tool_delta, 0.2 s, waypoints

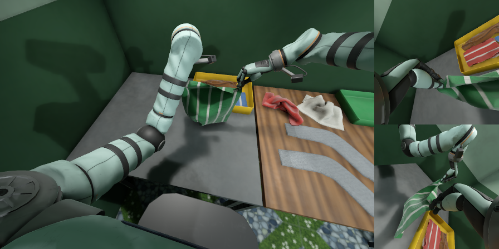R 194 340 414, -25 97 5, -95 -26 17, 0, tips 11 50 101, 18 39 104, 4 33 100. L -22 341 460, 0 100 -1, 29 -1 -96, 0, tips 11 -34 106, 17 -44 106, 2 -40 106. Base. Head 14 49. Camera 1383, -2 81 58, 100 3 0

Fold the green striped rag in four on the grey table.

R494508474497500502500t507525483i497480488m500497498 L503492472501500500500t503477491i500516493m502508496 B500500500 E499500
